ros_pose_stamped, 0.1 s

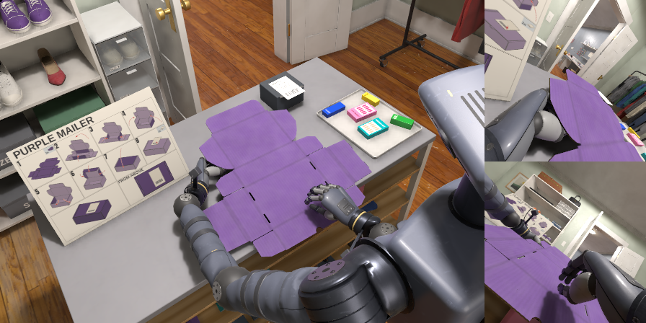R 437 -5 47, 75 17 -64, 63 15 77, 4, tips 15 37 124, 21 56 125, 4 57 125, -12 57 122, -28 59 109. L 707 113 50, 6 -96 -27, -100 -5 -3, 4, tips 15 -37 124, 21 -56 125, 4 -56 125, -13 -57 122, -28 -59 109. Base. Camera -120 447 988, 62 -29 -73, -50 -86 -8
right_pose: {position: {x: 0.4370, y: -0.0055, z: 0.0471}, orientation: {x: 0.565, y: 0.709, z: 0.329, w: 0.265}}
right_gripper: {position: 0.0041}
right_thumb: {thumb_x: 0.0145, thumb_y: 0.0372, thumb_z: 0.1238}
right_index: {index_x: 0.0210, index_y: 0.0561, index_z: 0.1253}
right_middle: {middle_x: 0.0041, middle_y: 0.0565, middle_z: 0.1253}
right_ring: {ring_x: -0.0125, ring_y: 0.0566, ring_z: 0.1219}
right_little: {little_x: -0.0275, little_y: 0.0592, little_z: 0.1092}
left_pose: {position: {x: 0.7068, y: 0.1127, z: 0.0504}, orientation: {x: 0.572, y: -0.555, z: 0.445, w: 0.409}}
left_gripper: {position: 0.0040}
left_thumb: {thumb_x: 0.0153, thumb_y: -0.0373, thumb_z: 0.1243}
left_index: {index_x: 0.0211, index_y: -0.0563, index_z: 0.1252}
left_middle: {middle_x: 0.0041, middle_y: -0.0565, middle_z: 0.1249}
left_ring: {ring_x: -0.0125, ring_y: -0.0567, ring_z: 0.1218}
left_little: {little_x: -0.0276, little_y: -0.0589, little_z: 0.1093}
base: {forward: 0.0000, left: 0.0000, turn_left: 0.000}

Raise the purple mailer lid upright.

right_pose: {position: {x: 0.4712, y: 0.0092, z: 0.0314}, orientation: {x: 0.561, y: 0.703, z: 0.343, w: 0.271}}
right_gripper: {position: 0.0044}
right_thumb: {thumb_x: 0.0146, thumb_y: 0.0372, thumb_z: 0.1238}
right_middle: {middle_x: 0.0041, middle_y: 0.0569, middle_z: 0.1255}
right_little: {little_x: -0.0275, little_y: 0.0591, little_z: 0.1092}
left_pose: {position: {x: 0.7072, y: 0.1125, z: 0.0501}, orientation: {x: 0.572, y: -0.555, z: 0.445, w: 0.409}}
left_gripper: {position: 0.0039}
left_thumb: {thumb_x: 0.0150, thumb_y: -0.0370, thumb_z: 0.1237}
left_index: {index_x: 0.0210, index_y: -0.0565, index_z: 0.1249}
left_middle: {middle_x: 0.0041, middle_y: -0.0566, middle_z: 0.1250}
left_ring: {ring_x: -0.0125, ring_y: -0.0567, ring_z: 0.1219}
left_little: {little_x: -0.0275, little_y: -0.0594, little_z: 0.1093}
